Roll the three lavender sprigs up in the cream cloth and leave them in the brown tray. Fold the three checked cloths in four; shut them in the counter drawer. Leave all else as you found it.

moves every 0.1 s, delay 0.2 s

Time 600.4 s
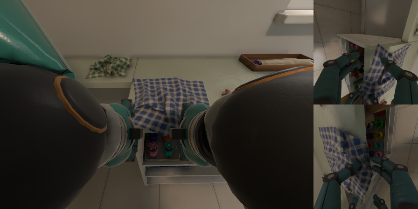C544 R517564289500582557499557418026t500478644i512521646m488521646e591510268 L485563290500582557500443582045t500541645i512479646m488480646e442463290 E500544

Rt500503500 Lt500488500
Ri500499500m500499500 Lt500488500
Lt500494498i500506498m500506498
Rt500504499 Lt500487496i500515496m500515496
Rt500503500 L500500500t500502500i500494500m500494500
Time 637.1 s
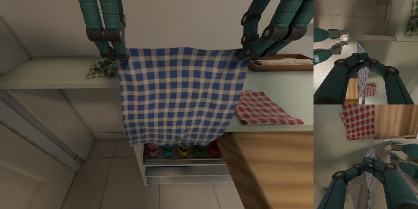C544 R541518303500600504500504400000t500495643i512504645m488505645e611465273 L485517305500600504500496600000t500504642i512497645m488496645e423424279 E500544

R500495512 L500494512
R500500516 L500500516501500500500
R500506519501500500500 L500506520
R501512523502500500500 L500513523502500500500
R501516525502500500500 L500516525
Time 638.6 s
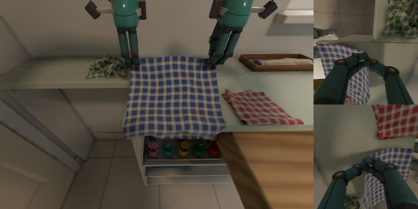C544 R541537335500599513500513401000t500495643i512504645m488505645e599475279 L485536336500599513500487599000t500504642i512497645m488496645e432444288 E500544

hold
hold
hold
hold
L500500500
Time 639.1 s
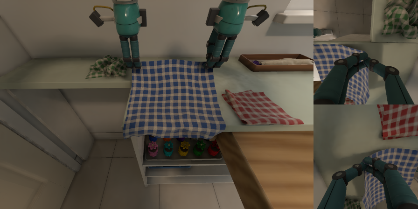C544 R541540337500599514500514401000t500495643i512504645m488505645e598476280 L485538338500599514500486599000t500504642i512497645m488496645e433446289 E500544

hold
hold
hold
hold
R500501503501500500500 L500502502
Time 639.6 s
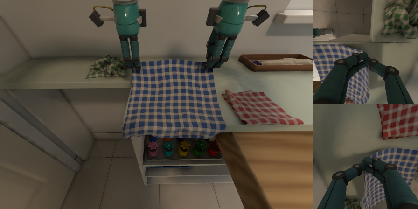C544 R541540336500599514500514401000t500495643i512504645m488505645e598476280 L485538338500599514500486599000t500504642i512497645m488496645e433446289 E500544

R500503506502500500500 L500503505501500500500
R500505508503500500500 L500505508503500500500e506501502
R501506510503500499500 L500505511504500500500
R501506511503500500500 L501506512504500500500
R500505512504500500500 L500506512503500500500
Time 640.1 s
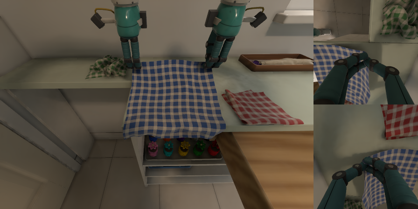C544 R541541339500599516500516401000t500495643i512504645m488505645e598477280 L485540340500599516500484599000t500504642i512497645m488496645e434447289 E500544

R500507511504500500500 L500506511503500500500
R500507511503500500500 L500506511504500500500
R500505509503500500500 L500505509
R500503506 L500504506502500500500
R500502503 L500502503
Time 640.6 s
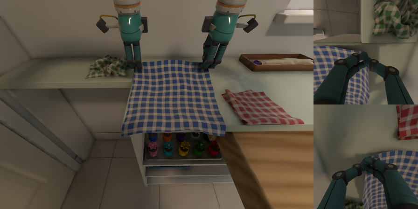C544 R541547344500598522500522402000t500495643i512504645m488505645e595482279 L485545345500597523500477597000t500504642i512497645m488496645e436452289 E500544

hold
hold
L500500500
R500500501501500500500
R500500503502500500500 L500500503501500500500
R501500506502500500500 L500500506502500500500
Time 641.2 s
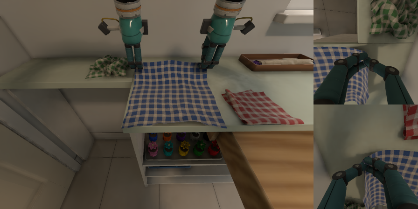C544 R541548345500597524500524403000t500495643i512504645m488505645e594482279 L485546347500597524500476597000t500504642i512497645m488496645e437453289 E500544

R500500507502500500500e498496502 L500500507502500500500
R500499505502500500500 L500500506502500500500
R500498501 L500499501
R500498497499500500500 L500497497
R500496494 L500495494499500500500
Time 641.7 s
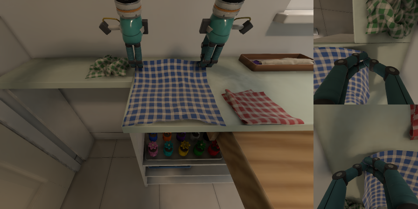C544 R541547348500596527500527404000t500495643i512504645m488505645e594481280 L485546350500596527500473596000t500504642i512497645m488496645e437454289 E500544

R500494492499500500500 L500494492
R500492489 L500493489
R500490487 L500491488
R500488486 L500488485
R500488484501500500500 L499487483
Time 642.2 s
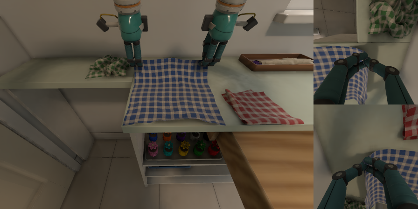C544 R541545344500597526500526403000t500495643i512504645m488505645e596480279 L485544346500596526500474596000t500504642i512497645m488496645e436450288 E500544

R500488483 L500488482
R500489481501500500500 L500489482501500500500
R500491481502500500500 L500491481502500500500
R499493480502500500500 L499492480503500500500
R500494478503500500500 L500494478503500500500
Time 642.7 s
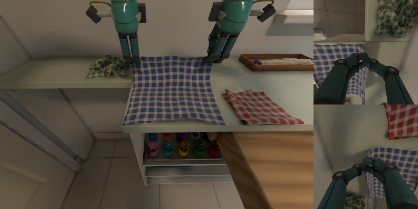C544 R541538336500596528500528404000t500495643i512504645m488505645e602477276 L485537337500596527500473596000t500504642i512497645m488496645e432442286 E500544

R500494478505500500500 L500494478504500500500e500482494
R500496477505500500500 L500495478505500501500
R500498477505500500500 L500497477505500501500
R500502478506500500500 L499502477505500500500
R499506478506500500500 L499507477506500500500
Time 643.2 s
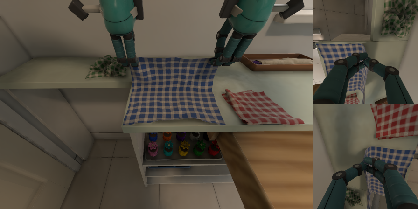C544 R541535324500594535500535406000t500496643i512504645m488505645e609475272 L485534326500594535500465594000t500504642i512497645m488496645e431432283 E500544

R500511478506500500500 L500511477506500500500
R501515478506500500500 L500514477506500500500
R500516480506500500500 L500516480506500500500e508512505
R499516482506500500500 L500516483506500500500e510513506
R499515485505500500500 L500515485505500500500
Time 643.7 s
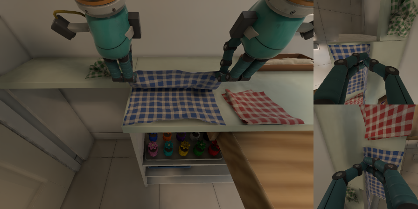C544 R541539312500589546500546411000t500496643i512504645m488505645e614479267 L485538313500589545500455589000t500504642i512497645m488496645e432433284 E500544

R500516487504500500500 L500516486504500500500
R500515489504500500500 L501515489504500500500
R500517489503500500500 L500516490504500500500
R500516491503500499500 L500516490503500500500
R500514493503500499500 L500514492503500500500e508515503
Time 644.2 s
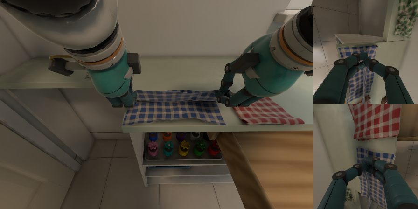C544 R541547304500584554499554416000t500496643i512504645m488505645e615487264 L485546306500585553500447585000t500503642i512497645m488496645e436442287 E500544

R500512494502500500500 L500512494
R500509496 L500509496501500500500
R500506498
Rt500515492
L500500500
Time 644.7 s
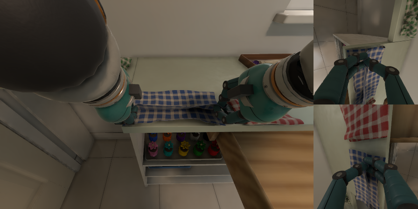C544 R541552302500582557500557418000t500496643i512504645m488505645e615490263 L485551303500582557500443582000t500503642i512497645m488496645e439447289 E500544

hold
hold
R500502499i500487493 L500502499
R499504497 L499504498
R498505496499500500500 L499505496499500500500
R498505496498500500500 L499505496498500500500
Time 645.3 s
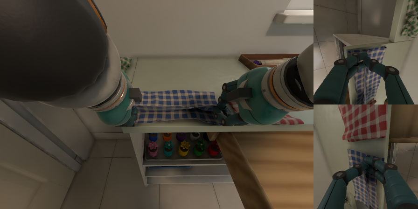C544 R541553301500582557500557418000t500496643i512504645m488505645e615491263 L485552302500582557500443582000t500503642i512497645m488496645e439448290 E500544

R499505497498500500500 L500505497498500500500
R499504498498500500500 L500504498498500500500
R499501500497500500500t500510495i500492496m500491496 L500501500497500500500t500492496i500507497m500508496
R500499502497500500500t500499500i500501499m500500499 L500499502497500500500t500502501i500498500m500499500
R500498504497500500500t500489502i500510501m500509501 L500498504496500500500t500512503i500489502m500490501
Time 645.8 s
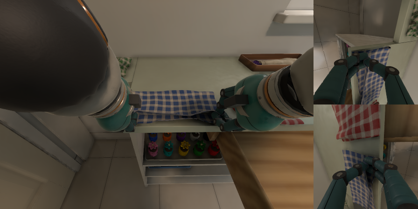C544 R540555299500584554500554416000t500496643i512504645m488505645e614492263 L485554301500584554500446584000t500503642i512497645m488496645e439450290 E500544

R500498505496500500500t500490502i500508501m500507501 L500498505496500500500t500510503i500491501m500492501e499490499
R500497505496500500500t500483502i500515501m500514501 L500497505496500500500t500518503i500484501m500485501
R500497503496500500500t500494501i500506501m500505501 L500497503496500500500t500506501i500494500m500494500
R500498498497500500500t500493500i500508500m500508500 L500498498497500500500t500508500i500492500m500492500
R500500493498500500500t500497500i500504500 L500499492t500503500i500497500
